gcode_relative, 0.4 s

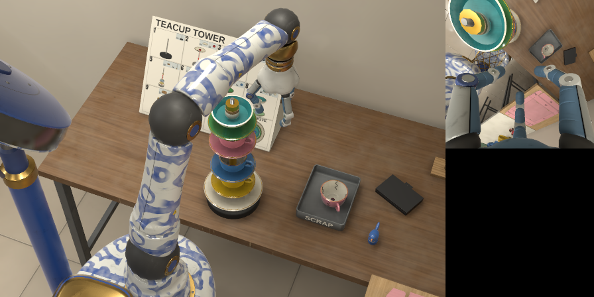R 469 -137 418, -1 0 -100, 20 -98 0, 58, tips 0 -37 147, 32 18 147, -32 19 147. Camera -632 -431 1686, 59 23 -78, 34 -94 -2

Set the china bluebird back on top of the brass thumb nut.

G91 G1 X-4.2 Y-70.3 Z-59.1 A-0.3 B0.2 C6.1 S57.5
